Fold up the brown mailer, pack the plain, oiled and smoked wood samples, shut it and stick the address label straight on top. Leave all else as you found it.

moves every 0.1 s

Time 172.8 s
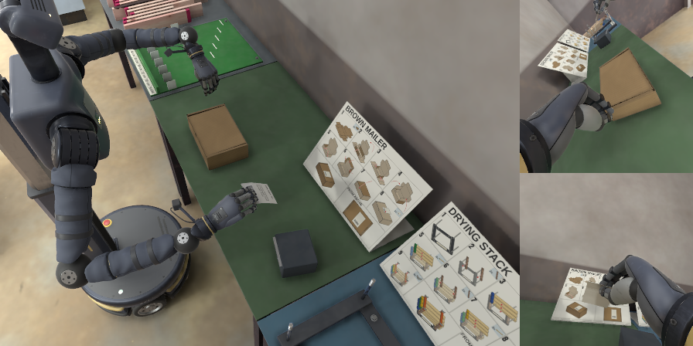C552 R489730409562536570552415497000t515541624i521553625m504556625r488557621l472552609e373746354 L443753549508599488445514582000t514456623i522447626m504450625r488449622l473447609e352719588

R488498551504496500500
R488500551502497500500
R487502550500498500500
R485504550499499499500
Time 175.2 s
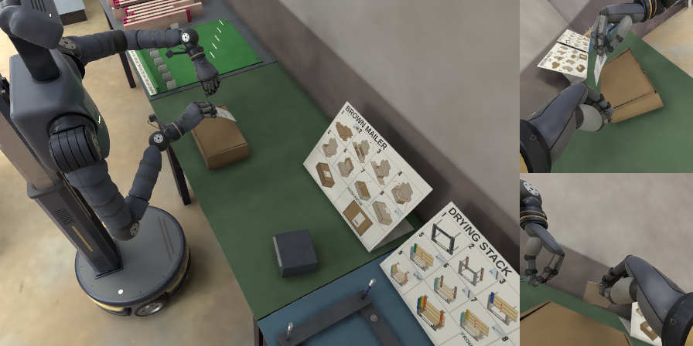C552 R451740508565545562543412519000t515541624i521553625m504556625r488557621l472552609e388768400 L444753548508599488445514582000t514456623i522447626m504450625r488449622l473447609e354720587

R491519500500502500500e490500496 L518504472
R494518499e491500497 L518503472
R496516498 L517503473
R497514497 L517504473
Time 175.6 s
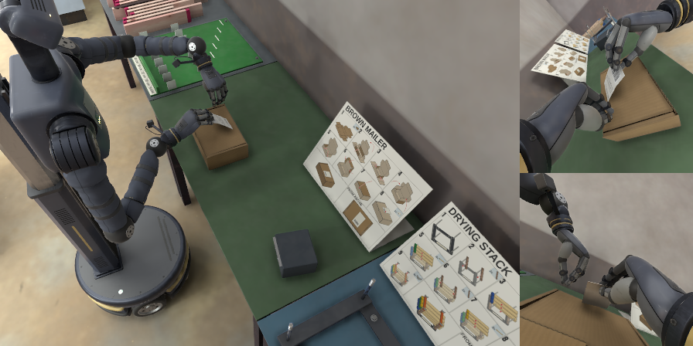C552 R448749507566545560543412518000t515541624i521552625m504556625r488557621l472552609e384768398 L453755534507599488445514582000t514456623i522447626m504450625r488449622l473447609e364723582

R497513495 L517504473
R497513494 L515504473
R497514495 L512504475
R497515496 L509506476
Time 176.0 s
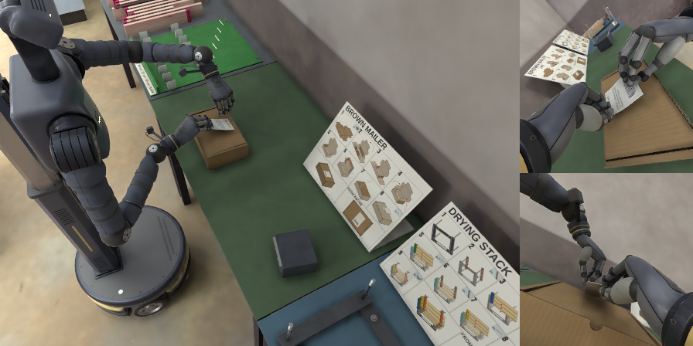C552 R446755505566545560543412518000t515541624i521552625m504556625r488557621l472552609e383767395 L460757522507599488445514582000t514456623i522447626m504450625r488449622l473447609e372725576

R498514497 L507506477
R499511497t500502499i500499499 L506506480
R500507498t500501500i500499500m500499500 L504507484
Rt500498500i500502500m500502500r500502500l500502500 L502508489
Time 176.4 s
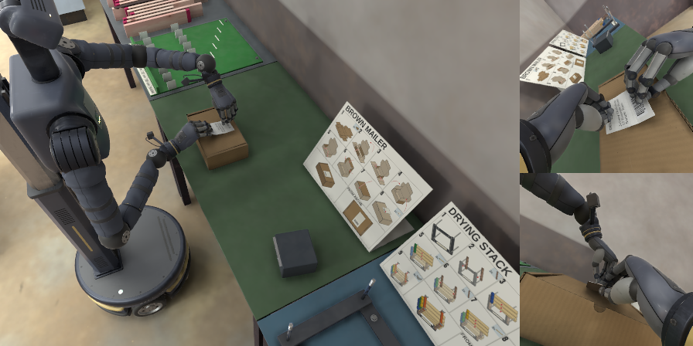C552 R446760504566545560544412518000t515541624i521553625m504555625r488557621l472552609e383767393 L463760513507599488445514582000t514456623i522447626m504450625r488449622l473447609e377727572

R501499500t500497500i500503500m500504500r500503500l500503500 L501509495
R501498501t500496500i500504500m500505500r500505500l500505500 L500510499
R501497501t500491500i500509500m500508500r500508500l500509500 L499510500
Rt500489500i500509500m500505500l501508500 L499511501t501491497i499505498m500502499
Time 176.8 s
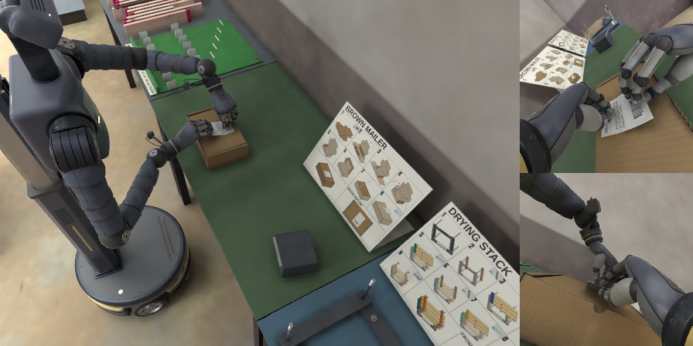C552 R446760504566545560543412518006t514537624i521556625m504560625r488561621l472556609e383767393 L463763512508599488445515582000t514456623i522447626m504450625r488449622l473447609e377728571

R502498501t501490499r500502500l500509500 Lt503475488i498514493m501506496
R500498500 Lt506462476i498522488m501510494
R498498498 Lt506463476i498523488m501511495
R494499498 Lt507464477i498523488m501510495
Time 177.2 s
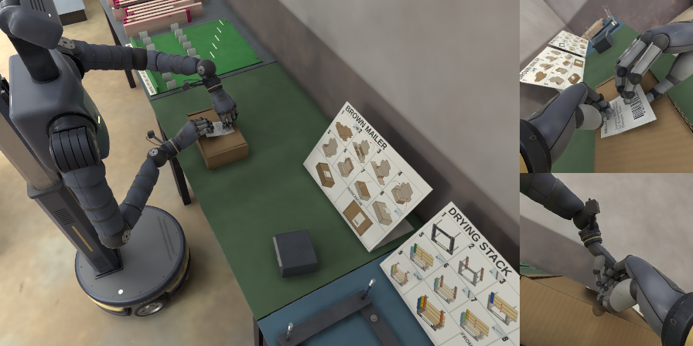C552 R446759504566545560543412518023t514526624i521564625m504564625r488565621l472566609e383767393 L463763511508599487445515582000t513450621i521447625m504451623r488449622l473447609e377729570

R491499497t502501500
R489499496 Li498523488
R489500495t503502500
R488500496t504503500
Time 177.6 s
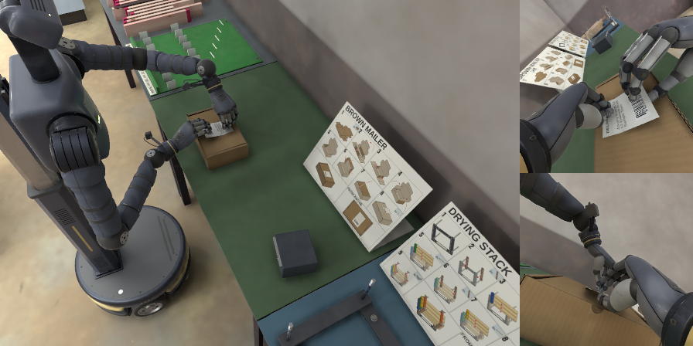C552 R444759503567544560543411518023t513526624i521564625m504564625r488565621l472566609e381767392 L463763511508599487445515582000t514449621i522447625m504451624r488449622l473447609e377729570

R487499496t503503500
R494500497t500502500 Lt505473482i498519491m500509496
Rt499501500 Lt504480488i498514494m500506498
R501501501 Lt503488492i500510496m500504499
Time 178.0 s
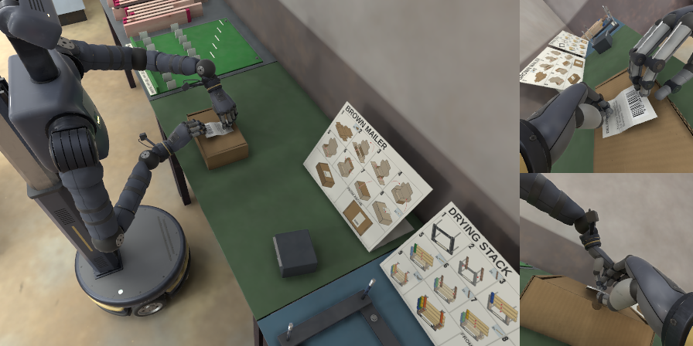C552 R440759501566545560543412518020t516529624i521564625m504564625r488565621l472566609e379766390 L463763511509599487445515582000t513449621i520447625m502451624r488449622l473447609e377729570

Lt502496497i501505499m501501501
Lt500505500i500500501m500499502
Lt500505500i500499501m500498502
hold
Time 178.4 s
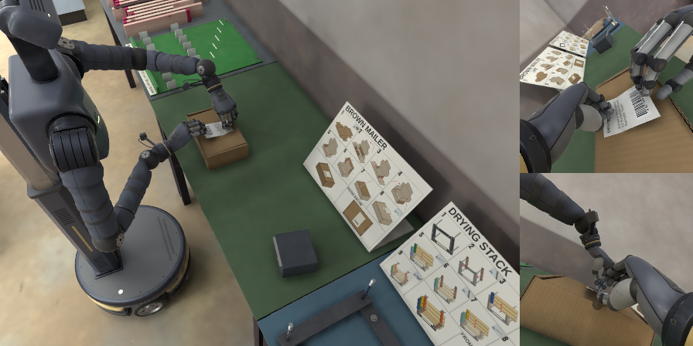C552 R440759501566545560543412518020t515529624i521564625m504564625r488565621l472566609e379766390 L463763512509599487445516582000t514454621i523448626m503451624r488449622l473447609e377729570

R502501501 L499510501
hold
hold
hold
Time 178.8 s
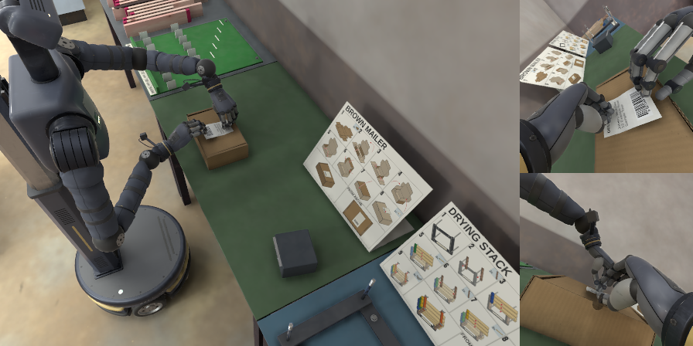C552 R440759502566545560543412518020t515529624i521564625m504564625r488565621l472566609e379766390 L463763512509599487445515582000t514455621i523448626m503451624r488449622l473447609e377729570

R497498494 L499506502
R494494487t500496500i500504500m500505500r500504500l500505500 L499502502i500498501m499497502
R498492480500497500500t500487500i500513500m500513500r500512500l500513500 L499497501
R506491474500494500500t500485500i500515500m500515500r500513501l500513500 L497493500
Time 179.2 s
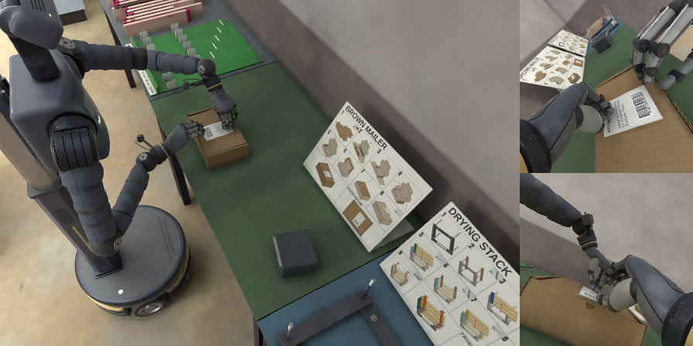C552 R438757498566545560544412518025t515527624i521567625m504567625r488567621l472569609e378765384 L463763512508599488445515582000t514455621i523446627m503450625r488449622l473447609e377728571

R512491470500490501500r500511500l501508500 L484493493
R516492469500486501500l500505500 L472496488t501486494i499509496m501504498e484500512
R517492470500485501500 L479503491t504470484i497518490m502509495
R517493471499485501500e534462456 L492508497t505467480i498519489m502510494
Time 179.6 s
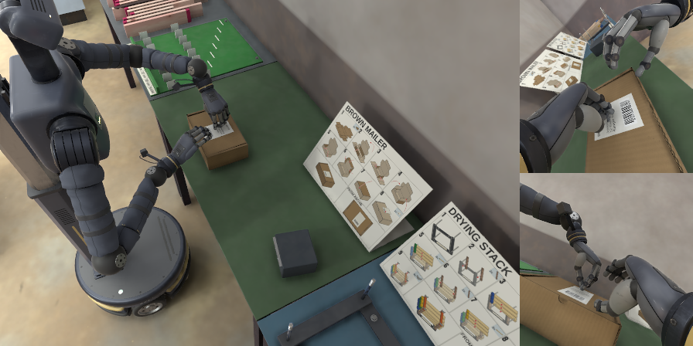C552 R445753483552546572540412527051t515514624i521580625m504580625r488581621l473582609e390754364 L455761508508599488445514582000t513450619i522448625m502449625r488449622l473447609e372728574

R518493471499485500500e535456459 L499510500t504478487i500514493m502508495
R518494470500485501500 L501510500t504487493i503511497m502507497
R517494471500485501500 L500508500t501497497i501505499m502504498
R516493474500486501500 L499505501t498514506i499492504m500498502
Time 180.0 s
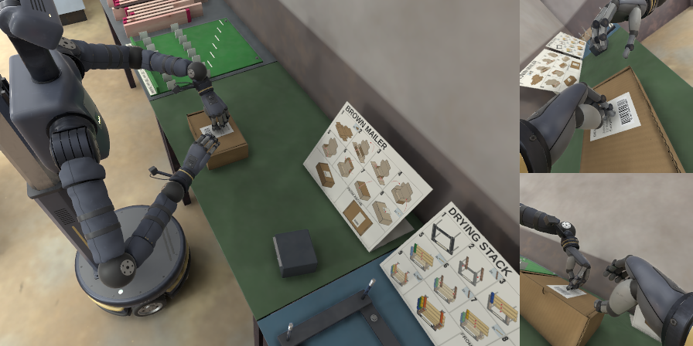C552 R452750471534547582533413537051t515514624i521580625m504580625r488581621l472583609e407732348 L455764508508599488445515582000t514440614i523454623m503453623r488449622l473447609e372729574

R511496484500491502500 L499498502t498517507i500491503m500496502
L497492500m500497502
R500500500 L484490493t498516507i501494501m500497502
L471494488t498516508
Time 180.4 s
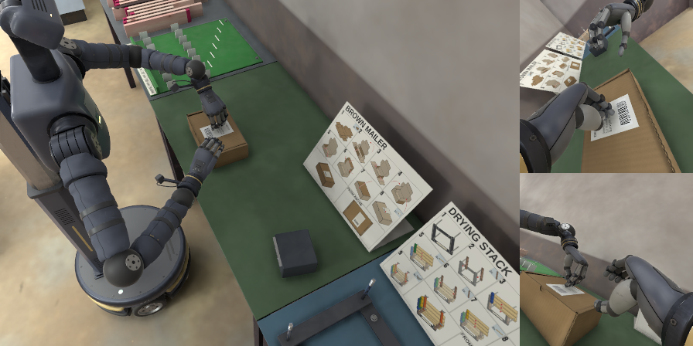C552 R454749467526548584531413539051t515514624i521580625m504580625r488581621l472583609e413723345 L452761507508599488445514582000t514442615i523451624m503453624r488449622l473447609e370729575

L478502491i502493501
L493508497t497516507i502493502
L500511500
L501510500t496516506i502494503
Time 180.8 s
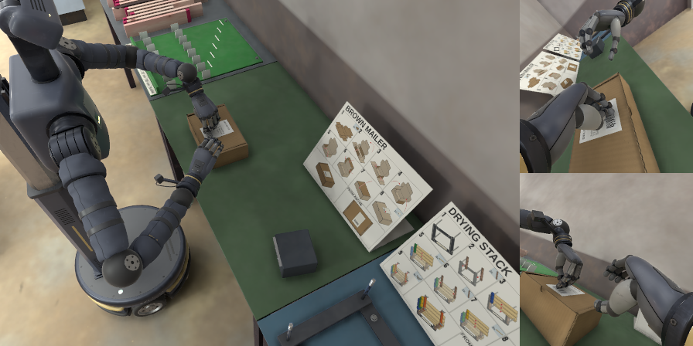C552 R454749467526547584531413539051t515514624i521580625m504580625r488581621l472583609e413723345 L446764505508599488445514582000t514442616i524449624m504453624r488449622l473447609e367730576

L500506500
Lm499495502
Lt495515505i502494502
hold
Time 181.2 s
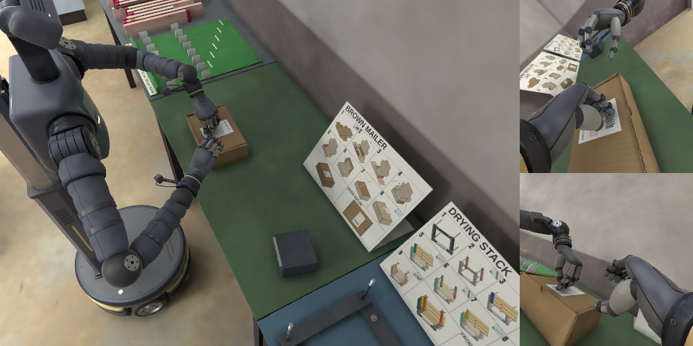C552 R454749467526547584531413539051t515514624i521580625m504580625r488581621l472583609e413723345 L446764504508599488445515582000t514443615i524450625m503453623r488449622l473447609e367731576

hold
hold
hold
Li502494503
R500500500
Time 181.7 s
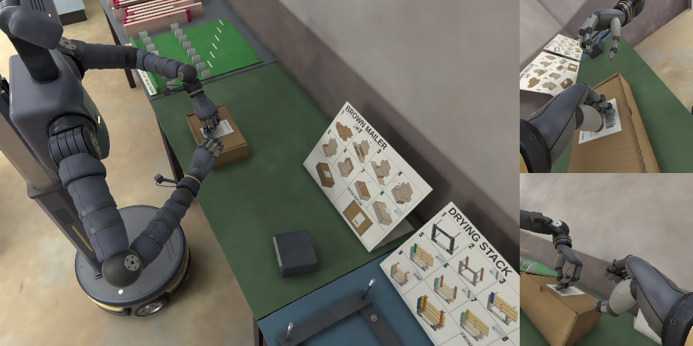C552 R454749467526547584531413539051t515514624i521580625m504580625r488581621l472583609e413723345 L446764505508599488445515582000t514445615i524450625m503453623r488449622l473447609e367731576

hold
hold
hold
R504500494498505501500t500497500i500503500m500503500r500503500l500503500 L496493502t496512504i503492501r500499500l499499500
R507499489496510501500t500488500i500512500m500512500r500512500l500511499 L492481505t495526508i504484503m498483506r499487503l497488503
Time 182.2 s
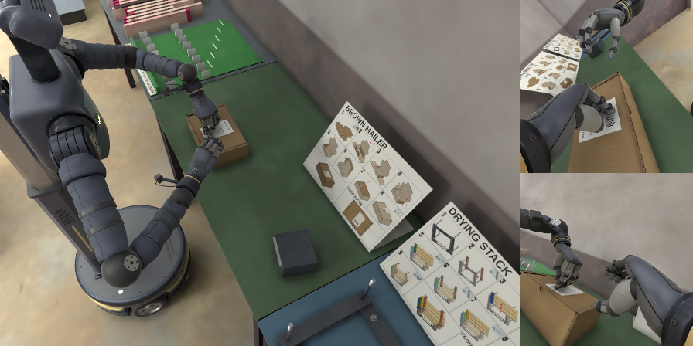C552 R455749466529549583533414539053t515513624i521581625m504581625r488582621l472584609e412722344 L446763505508599488445514582000t514446616i526447627m503453623r488449622l473447609e366730576

R506499487495511501500t500480500i500519500m500520500r500516500l500517496 L487473511t494546509i502465502m498459507r498466505l496470502
R506499487495511502500t500478499i500521499m500522500r500521500l500516493 L481473517t493562503i502455499m499450503r500455501l499458495
R506499488496511502500l500508496 L477478523t501545497i498460495m501461497r501466498l502465491
R507499488496511502500r500508500l499506497 L476483528t503525496i497477495m502479496
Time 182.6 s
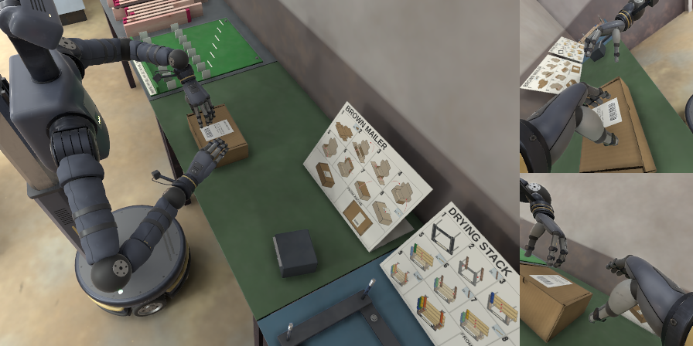C552 R458749460539554574541417539096t515491624i521603625m503603626r488602622l473599605e407721341 L439752511508599488445514582077t508500625i528408628m501408629r487409626l469410609e359724583

R508500488495511502500l499504498 L475489532t504508498i496490497m502491497r501488497l502491495
R507500488495511501500 L474492535i497498499r500492498
R507499488495511501500 L474493537t502500501
R507499489495511502500 L474494537i498500500
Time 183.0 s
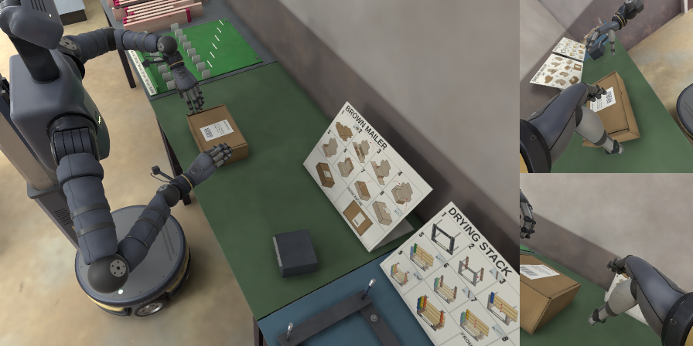C552 R462749454550561561550422537096t515488623i521606624m503606626r488607622l472604602e407718340 L426747527508599488445514582096t512515622i523394624m504394626r487393622l473398604e343717590

R504500493 L474494536t501499501
R501501497499502500500 L476494534t501498501e464476508
L486497521e478482505
R500500500 Lt501499500e495495501
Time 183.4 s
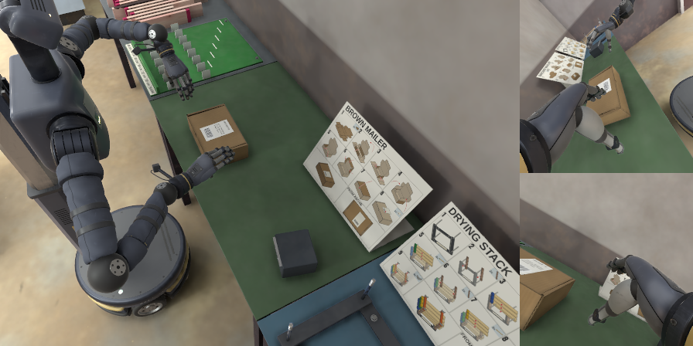C552 R463749452553563557553423536096t515488623i521606624m503606626r488607622l472604602e407717340 L416745541508599488445515582096t514513623i522393624m504393626r487393622l473398604e328708593

Lt502499500i499501500
hold
L499500500
hold
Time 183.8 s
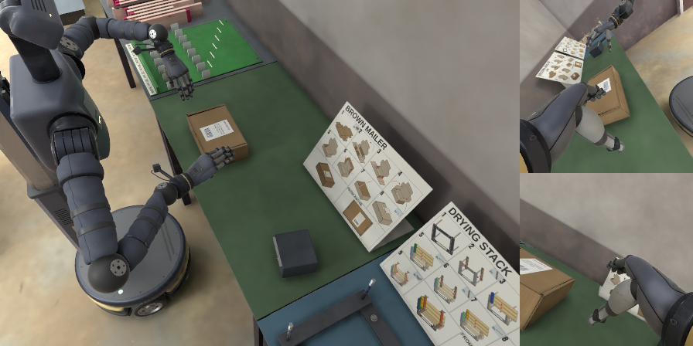C552 R463749452553563557553423536096t515488623i521606624m503606626r488607622l472604602e407717340 L417745541508599488445514582096t515512623i521395624m504393626r487393622l473398604e328708593

R499499500
hold
R500500500 L501500500
hold
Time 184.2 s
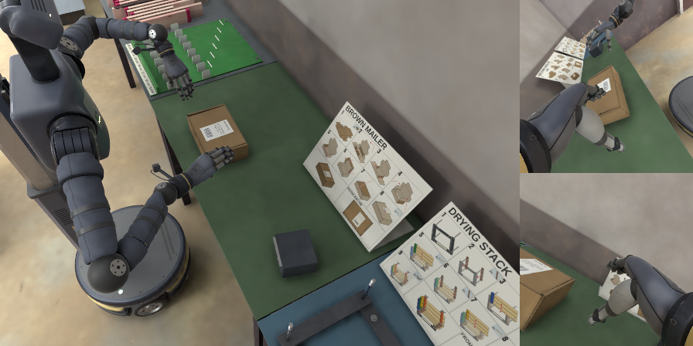C552 R463749452553563557553423536096t515488623i521606624m503606626r488607622l472604602e407717339 L417745541508599488445514582096t516512623i521394624m504393626r487393622l473398604e328708593

hold
hold
hold
hold
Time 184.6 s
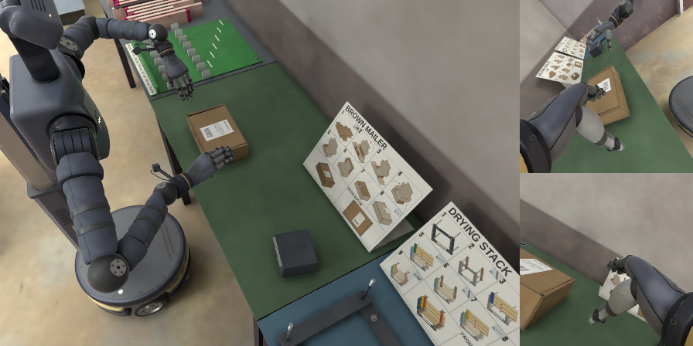C552 R463749452553563557553423536096t515488623i521606624m503606626r488607622l472604602e407717340 L417745541508599488445514582096t516512623i521394624m504393626r487393622l473398603e328708593

hold
hold
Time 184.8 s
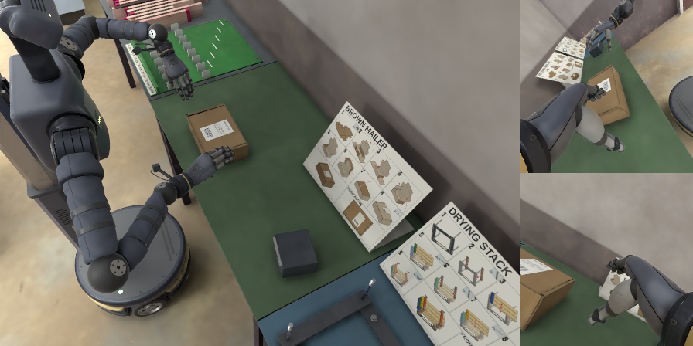C552 R463749452553563557553423536096t515488623i521606624m503606626r488607622l472604602e407717340 L417745541508599488445514582096t516512623i521394624m504393626r487393622l473398603e328708593

hold
hold
hold
hold
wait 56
done
